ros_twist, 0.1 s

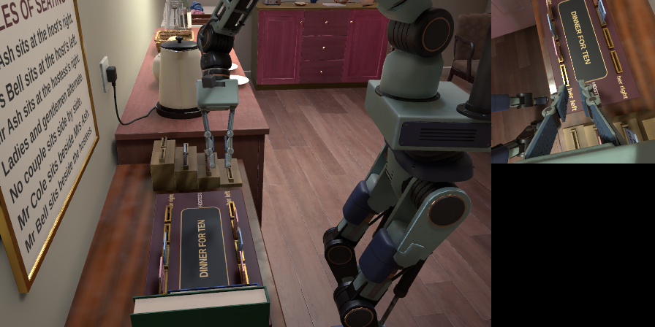R 478 124 47, -7 48 -87, 99 15 1, 22. Base. Camera 400 979 483, 2 -89 -46, -100 -3 1

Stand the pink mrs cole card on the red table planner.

twist: {linear: {x: 0.076, y: -0.209, z: 0.008}, angular: {x: 0.23, y: 0.03, z: 0.00}}
gripper: {position: 0.022}
cmd_vel: {linear: {x: 0.000, y: 0.000}, angular: {z: 0.00}}
